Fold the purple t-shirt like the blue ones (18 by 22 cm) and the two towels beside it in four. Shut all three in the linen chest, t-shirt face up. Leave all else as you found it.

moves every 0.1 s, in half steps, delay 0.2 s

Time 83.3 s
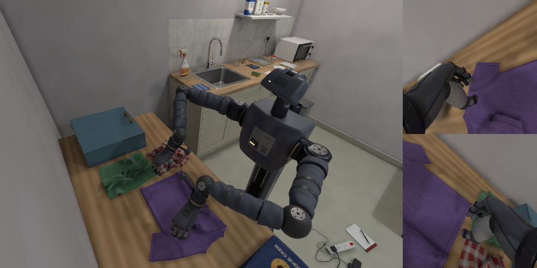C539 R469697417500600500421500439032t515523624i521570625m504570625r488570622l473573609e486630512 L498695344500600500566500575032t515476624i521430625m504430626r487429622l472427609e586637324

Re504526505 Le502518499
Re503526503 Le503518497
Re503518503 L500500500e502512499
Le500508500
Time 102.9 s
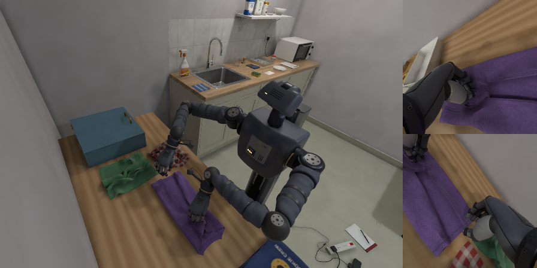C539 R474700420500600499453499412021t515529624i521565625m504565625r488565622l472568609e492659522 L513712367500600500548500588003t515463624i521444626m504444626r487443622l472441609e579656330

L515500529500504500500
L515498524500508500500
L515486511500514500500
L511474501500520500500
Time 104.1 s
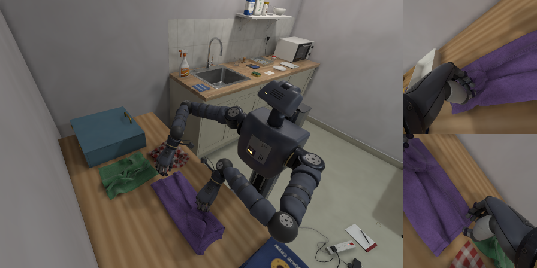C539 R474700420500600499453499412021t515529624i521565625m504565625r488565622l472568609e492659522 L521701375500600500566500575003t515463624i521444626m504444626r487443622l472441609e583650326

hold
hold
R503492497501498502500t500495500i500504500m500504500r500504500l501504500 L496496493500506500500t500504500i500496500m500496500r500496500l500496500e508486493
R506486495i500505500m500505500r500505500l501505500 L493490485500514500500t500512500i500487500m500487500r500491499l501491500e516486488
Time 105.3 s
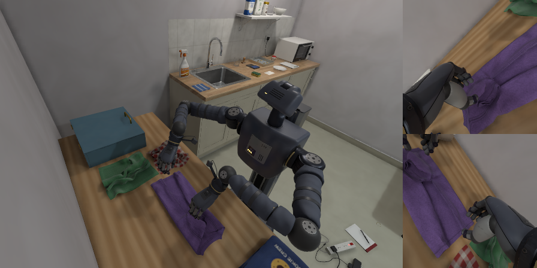C539 R478690417499600500457500410031t515524624i521570625m504570625r488570622l473572609e490657518 L516694364500600500588500547031t515476624i521430626m504430626r487430622l473428609e596645318

R513470491 L485480468500532500500
R511470491500496500500 L484480469500530500500
R511472491500496500500 L485482471501526502500
R509476492500496500500 L489484475501524502500
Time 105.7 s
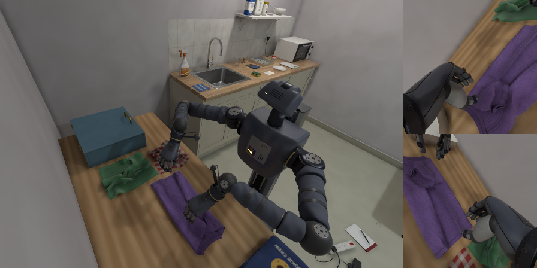C539 R481683414499600500460500408031t515524624i521570625m504570625r488570622l473573609e488656514 L512689356500600500597500522032t515476624i521430626m504430626r487429622l473428609e603643315

R508482493 L491488481498518501500
R505488496 L494492487498512501500
R503494500 L498496494500506500500
hold
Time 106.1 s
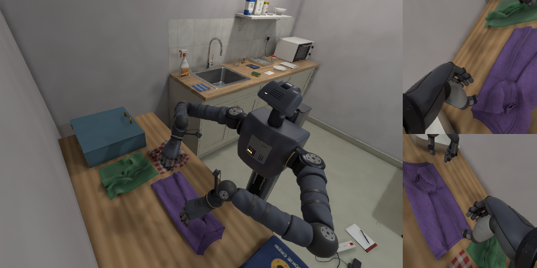C539 R483678413499600500463499407031t515524624i521570625m504570625r488570622l473573609e487655512 L510686351500600500600500508032t515476624i521430626m504430626r487429622l473428609e605643314

R500500500
hold
B500500499
B500500489
B500500472
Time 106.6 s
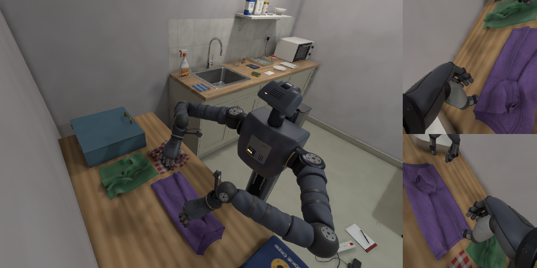C539 R483678413499600500462500407031t515524624i521570625m504570625r488570622l473573609e487655511 L509685350500600500600500505032t515476624i521430626m504430626r487429622l473428609e605643314

L497498503 B500500456
R498500507 L497498505 B500500449
B500500453
B500500467
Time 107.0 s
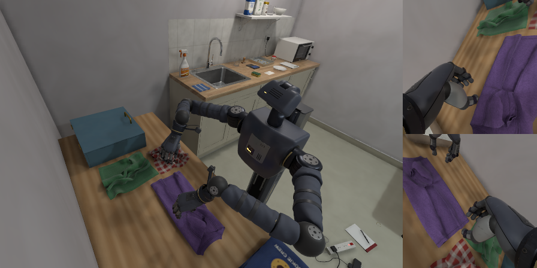C539 R480678425499600500454500411031t515524624i521570625m504570625r488570622l473573609e492655521 L500685360500600500600500495032t515476624i521430626m504430626r487429622l473428609e595643315

R503500495 B500500487
R502500493 L502500493
hold
hold
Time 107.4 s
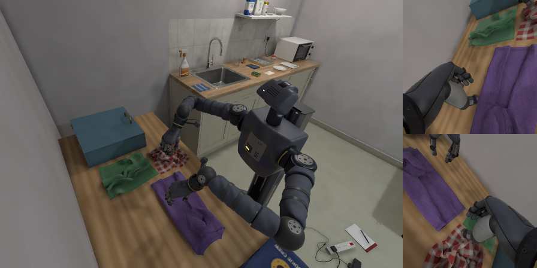C539 R479678436499600500447499415031t515524624i521570625m504570625r488570622l473573609e500655533 L493685370500600500599500487032t515476624i521430626m504430626r487429622l473428609e582643317

hold
hold
hold
hold
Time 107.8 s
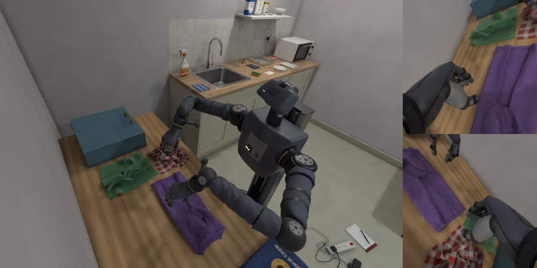C539 R479678436499600500447499415031t515524624i521570625m504570625r488570622l473573609e500655532 L494685370500600500599500487032t515476624i521430626m504430626r487429622l473428609e582643317

hold
R503500497499500498500
R509502492495498494500
R517502486491498489500
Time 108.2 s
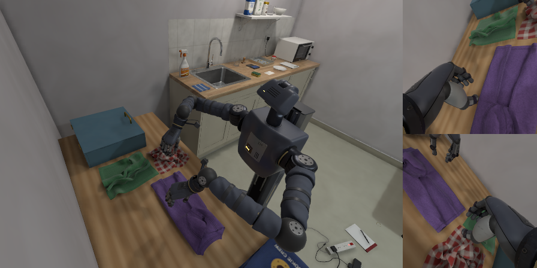C539 R479678435499600500447499415031t515524624i521570625m504570625r488570622l473573609e500655532 L494685369500600500599500487032t515476624i521430626m504430626r487429622l473428609e582643317

R523500480488498486500e501498502
R527500474486498483500e500496500
R533498471483498478500e500498500
R539496466478498471500e501502502
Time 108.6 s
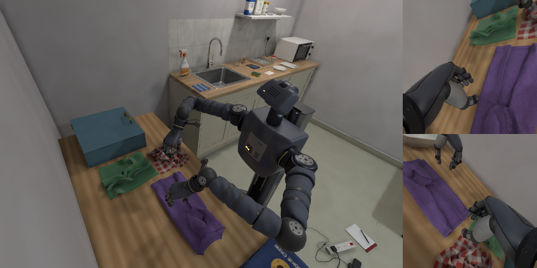C539 R484678431510599491448497414031t515524624i521570625m504570625r488570622l473573609e500655532 L494685370500600500599500487032t515476624i521430626m504430626r487429622l473428609e582643317

R544490462474498467500e501502502
R545486461473500463500e501504502
R547478459470504457500e501500502
R546470458469506452500e501502502
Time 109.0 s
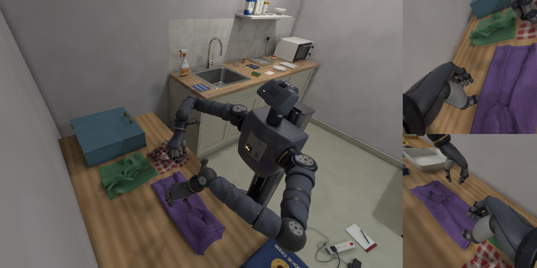C539 R493676423530592476449495414031t515524624i521570625m504570625r488570622l473573609e500655532 L494685370500600500599500487032t515476624i521430626m504430626r487429622l473428609e582643317

R538460459467508447500e501502502
R531454460466512442500e501502502
R520446465466518437500e503504503
R505442466465522432500e503504503
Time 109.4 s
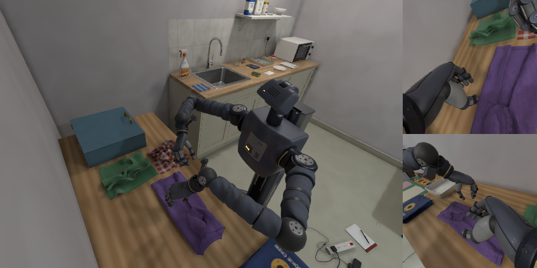C539 R504668413560566454442496419031t515524624i521570625m504570625r488570622l473573609e500655532 L494685369500600500599500487032t515476624i521430626m504430626r487429622l473428609e582643317

R485442471467526428500e503504503
R466444476467530425500e503504503
R446454483469534421500e503504503
R430468489472538421500e501504502
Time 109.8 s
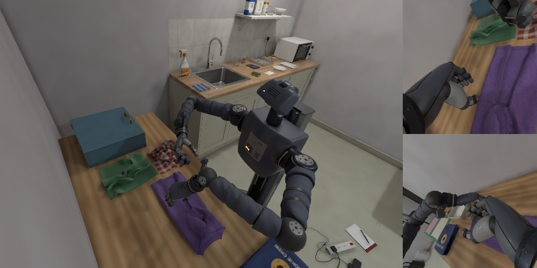C539 R502651404570508429428514431031t515524624i521570625m504570625r488570622l473573609e501656533 L494685370500600500599500487032t515476624i521430626m504430626r487429622l473428609e582643317

R423484493474542424500
R428502496479542430500
R441520499485542437500e493496492
R453536498491542441500e490498485
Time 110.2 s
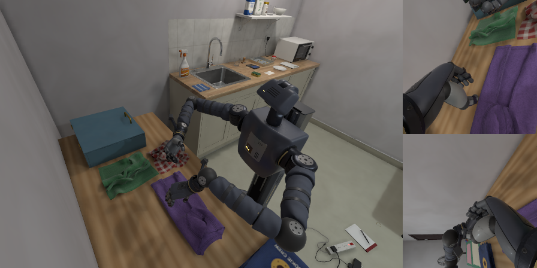C539 R487645402541464416426541446031t515524624i521570625m504570625r488570622l473573609e501657533 L494685370500600500599500487032t515476624i521430626m504430626r487429622l473428609e582643317

R460552500497540439500e487498479
R459550504495536430500e488500476
R457538505491528423500e490502479
R457524503486522420500e491504484
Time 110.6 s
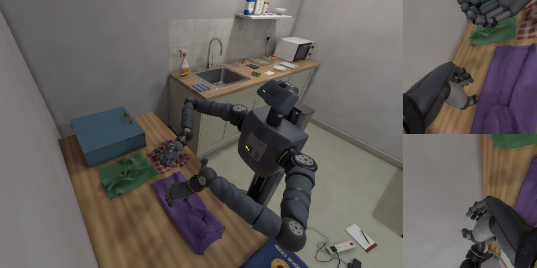C539 R474654402492451413440572464031t515524624i521570625m504570625r488570622l473573609e499656530 L494685369500600500599500487032t515476624i521430626m504430626r487429622l473428609e582643317

R462516501479518418500e493506485
R470512499475516419500e494506487
R477510498475514419500e495508488
R487510498475512419500e496510490
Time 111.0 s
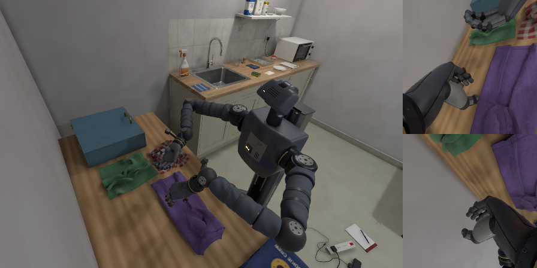C539 R463660403445461426493590458031t515524624i521570625m504570625r488570622l473573609e496658525 L494685369500600500599500487032t515476624i521430626m504430626r487429622l473428609e582643317

R495510497476512420500e496510490
R500510497477512422500e496506490
R503516500483514422500e496506490
R505524506489516423500e498508491
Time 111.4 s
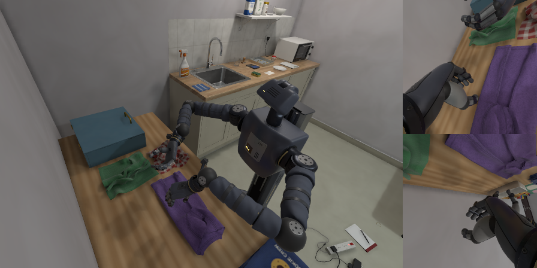C539 R460663403424486436535574443031t515524624i521570625m504570625r488570622l473573609e496659524 L494685370500600500599500487032t515476624i521430626m504430626r487429622l473428609e582643317

R506534516498518425500
R508544528510520426500
R514548535517522427500
R523548541522522431500
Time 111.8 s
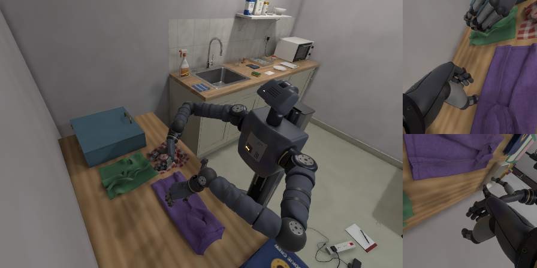C539 R461673407422537449562538432031t515524624i521570625m504570625r488570622l473573609e495660522 L494685370500600500599500487032t515476624i521430626m504430626r487429622l473428609e582643317

R529542546526520435500
R534530545526516441500
R538520544524514445500
R538512541522512449500
